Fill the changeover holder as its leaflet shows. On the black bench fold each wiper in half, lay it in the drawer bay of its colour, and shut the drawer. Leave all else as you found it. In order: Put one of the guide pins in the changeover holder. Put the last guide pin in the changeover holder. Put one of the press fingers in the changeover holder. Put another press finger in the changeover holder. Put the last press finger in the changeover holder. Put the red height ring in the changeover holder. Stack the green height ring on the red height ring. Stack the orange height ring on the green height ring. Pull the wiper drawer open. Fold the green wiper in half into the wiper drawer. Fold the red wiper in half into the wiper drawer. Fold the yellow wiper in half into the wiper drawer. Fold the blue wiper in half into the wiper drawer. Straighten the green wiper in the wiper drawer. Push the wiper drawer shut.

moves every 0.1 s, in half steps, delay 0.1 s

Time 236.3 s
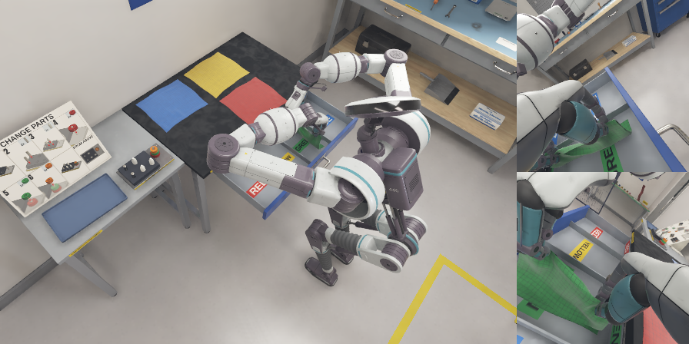C557 R565836551500600500434500425000t522544654i530563655m507563654e689778600 L593830520501600501434501425000t524440651i530421654m506437653e483758434

R490518490e488506501 L487524485
R490520490 L487526487
R491520488 L489526485
R490522490 L489526485500500502500
R490522492 L489528487
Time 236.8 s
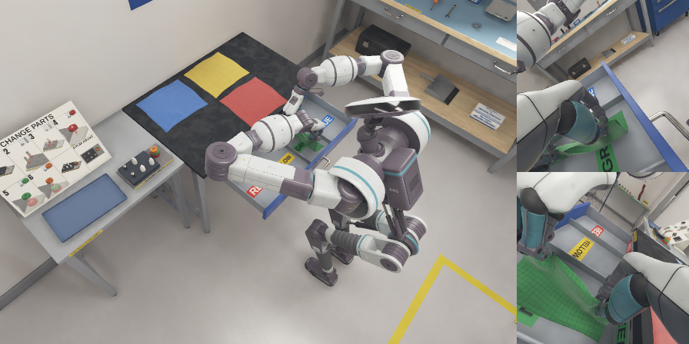C557 R563841548500600500434500425000t522544654i530563655m507563654e686780600 L589836516501600500434501425000t524440651i530421654m506437653e482763428

R492522492 L491528488
R492520492 L490528490
R492522492 L490528490
R494520494 L492526492
R496518496 L494522492e498508492
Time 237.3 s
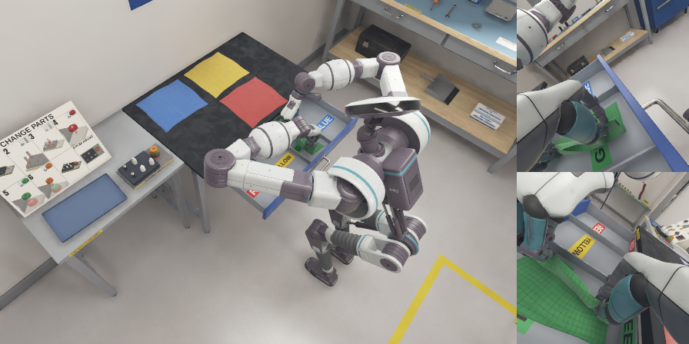C557 R561846546500600500434500425000t522544654i530563655m507563654e683783600 L586844513500600501434500425000t524440651i530421654m506437653e481768424

R496512498 L496516494
R498508498 L498510496
R498504500 L498504498
hold
hold
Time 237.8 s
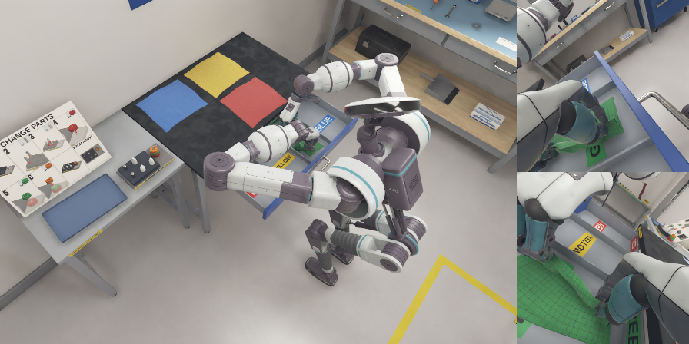C557 R560850545500600500434500425000t522544654i530563655m507563654e682785600 L585847511500600501434500425000t524440651i530421654m506437653e480770423

R500500500
hold
hold
hold
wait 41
R496500498e498492502 L498500498
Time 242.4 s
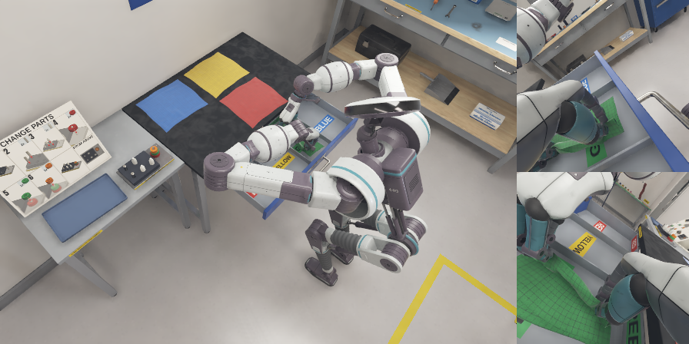C557 R560850545500600500434500425000t522544654i530563655m507563654e682785600 L585847511500600501434500425000t524440651i530421654m506437653e480770423

R492502494 L496500496
R489502487 L494500494
R489504485 L494500492498500500500
R491502488 L494500492
R492502492 L494500494
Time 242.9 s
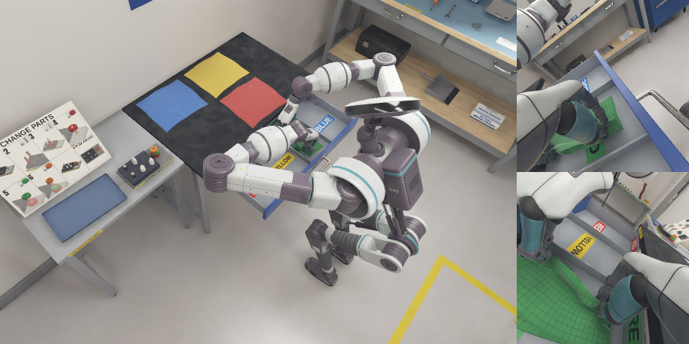C557 R558850542500600500434500425000t522544654i530563655m507563654e679785600 L584847510500600500434500425000t524440651i530421654m506437653e480769421

hold
R498500498
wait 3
Rt503530488i499481491m500491495 Lt501480490m501507496
Rt502519493i499493496m499500498 Lt500494496i500508498m500499499
Rt501500498i501512501m499513500 Lt498515501i500501500m500487500
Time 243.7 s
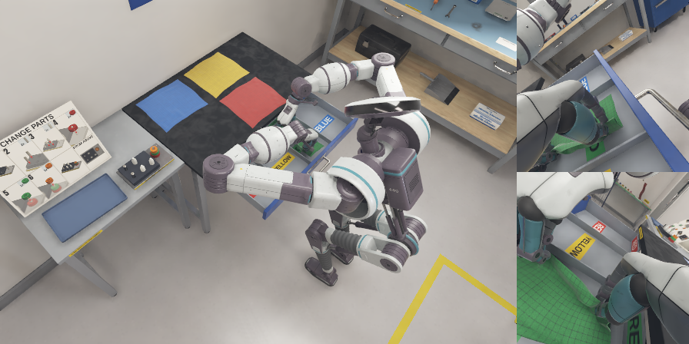C557 R557850541500600500434500425000t521544654i529563655m507563654e678785600 L584847509500600500434500425000t524440651i530421654m506437653e480769420

Rt501489500i502519500m500514500 Lt498527502i500497501m500485500
Rt500485500i501518499m500518500 Lt497529503i500495502m500481502
Rt500487501i500514499 Lt499518502i500495501m500489501
Rt500495501i500505500m500506501 Lt500506501m500495501
Ri500500501m500501501
